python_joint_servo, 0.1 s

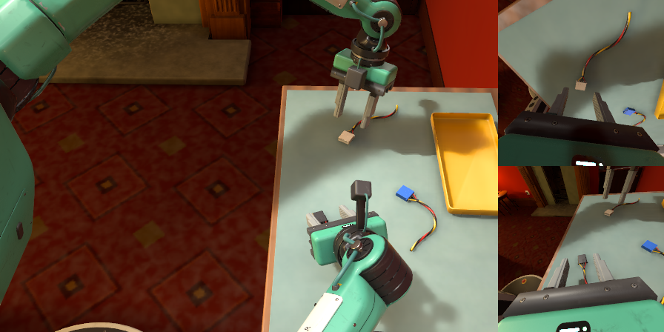R joints 58 1 -65 68 -81 64 -61, 571 231 53, -28 79 -54, 94 34 0, 48. L joints -65 131 31 72 -43 68 -121, 619 480 55, -16 -25 -96, 86 -50 -1, 48. Torso joints 602. Camera 536 -304 789, -11 65 -75, 99 10 -6
right.servo_j([1.009, 0.014, -1.134, 1.189, -1.419, 1.111, -1.071])
right.gripper.move(0.048)
left.servo_j([-1.140, 2.284, 0.538, 1.264, -0.742, 1.183, -2.119])
left.gripper.move(0.048)
torso.move(0.602)

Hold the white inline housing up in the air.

right.servo_j([1.006, 0.013, -1.136, 1.188, -1.421, 1.107, -1.073])
left.servo_j([-1.146, 2.284, 0.536, 1.271, -0.746, 1.168, -2.114])
